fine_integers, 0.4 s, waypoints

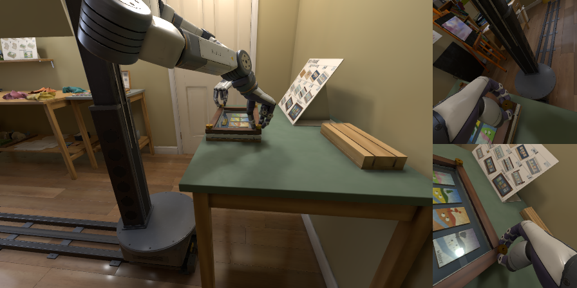R 481 -240 864, -1 1 -100, 93 38 0, 17, tips 14 29 124, 24 60 126, 6 62 125, -10 43 56, -22 42 51. L 383 132 863, 0 -1 -100, 82 57 0, 18, tips 14 -29 124, 23 -62 125, 6 -62 126, -10 -43 56, -22 -42 51. Base. Camera 303 -887 1078, 4 92 -40, 100 -6 -3
48129,-24046,86379,-17436,-25990,-64,1718,1415,2889,12427,2390,6047,12594,555,6167,12537,-996,4335,5563,-2182,4191,5057,38334,13184,86272,14539,27814,-74,1792,1449,-2930,12390,2345,-6213,12505,604,-6231,12553,-1003,-4295,5555,-2184,-4164,5093,0,0,0

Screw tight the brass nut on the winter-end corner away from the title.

48164,-24088,86392,-26654,-16574,-6,253,1835,4865,11823,2182,4812,12195,546,5374,12193,-1035,4294,5562,-2114,4113,5130,38325,13192,86277,24611,19546,-10,290,1605,-4597,11881,2233,-5311,12238,546,-5301,12169,-1036,-4241,5565,-2128,-4122,5157,7,-2,1
